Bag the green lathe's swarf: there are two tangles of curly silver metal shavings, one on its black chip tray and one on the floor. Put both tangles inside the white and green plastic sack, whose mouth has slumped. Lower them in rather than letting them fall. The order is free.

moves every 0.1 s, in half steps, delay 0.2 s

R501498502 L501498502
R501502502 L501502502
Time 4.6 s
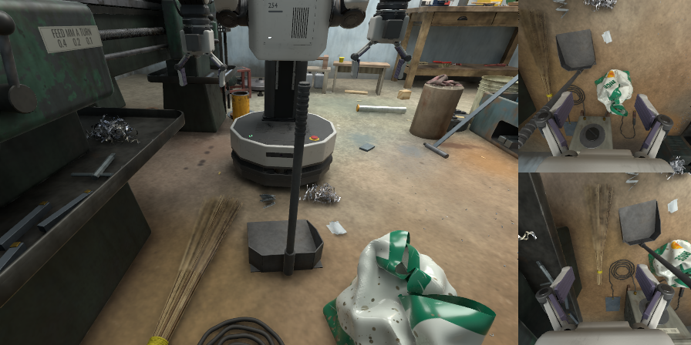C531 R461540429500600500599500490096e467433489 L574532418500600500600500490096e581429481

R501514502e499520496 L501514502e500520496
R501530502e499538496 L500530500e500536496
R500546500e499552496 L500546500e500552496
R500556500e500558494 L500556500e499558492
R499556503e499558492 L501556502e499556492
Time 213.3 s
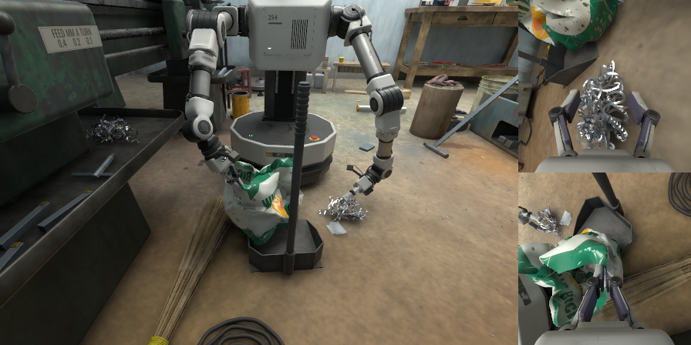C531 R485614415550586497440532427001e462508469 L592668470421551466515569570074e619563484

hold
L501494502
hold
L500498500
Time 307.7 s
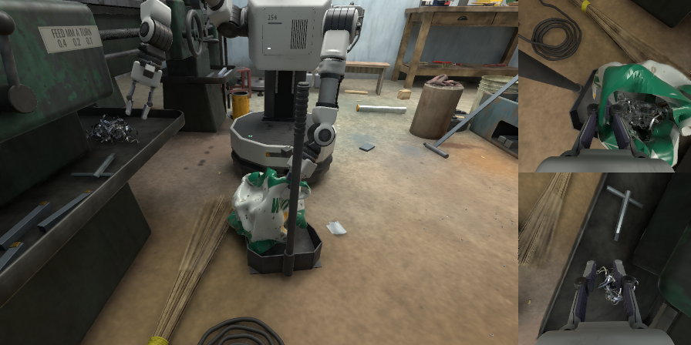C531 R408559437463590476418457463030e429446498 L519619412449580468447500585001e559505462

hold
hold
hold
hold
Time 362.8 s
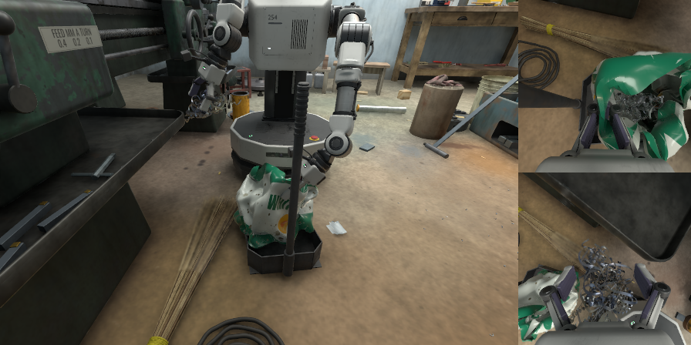C531 R449559458450586493450478583092e488441493 L521618410433574492489500599001e569514460

L501498502
hold
hold
hold
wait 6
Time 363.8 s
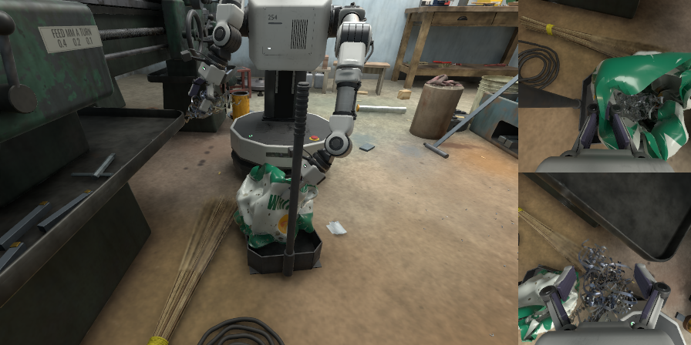C531 R449559458450586493450478583092e488441493 L521618410433574492489500599001e569514460

hold
hold
hold
hold
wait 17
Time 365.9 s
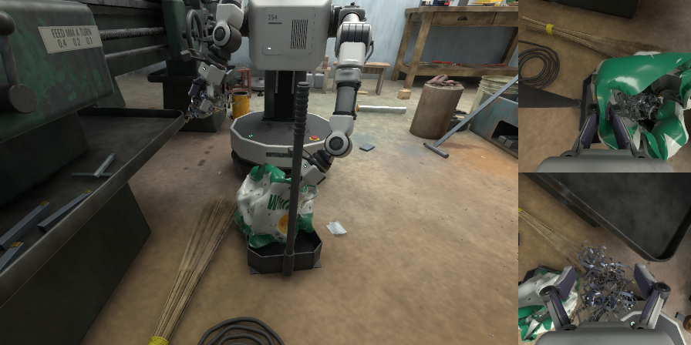C531 R449559458450586493450478583092e488441493 L521618410433574492489500599001e569514460

hold
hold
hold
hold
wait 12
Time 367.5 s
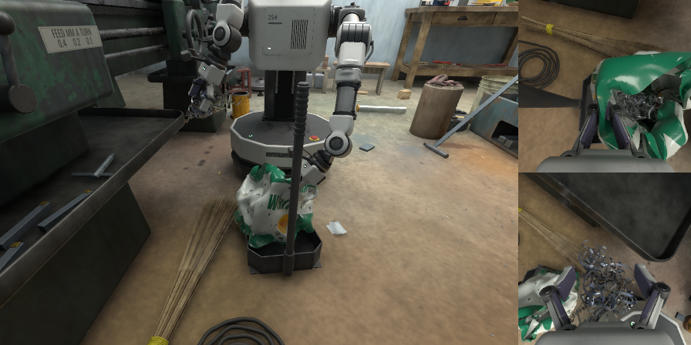C531 R449559458450586493450478583092e488441493 L521618410433574492489500599001e569514460

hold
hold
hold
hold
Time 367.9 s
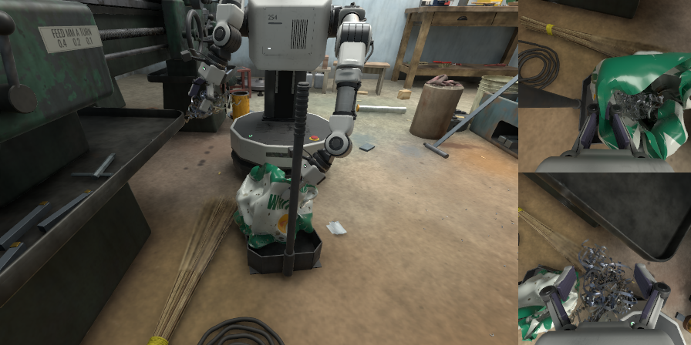C531 R449559458450586493450478583092e488441493 L521618410433574492489500599001e569514460

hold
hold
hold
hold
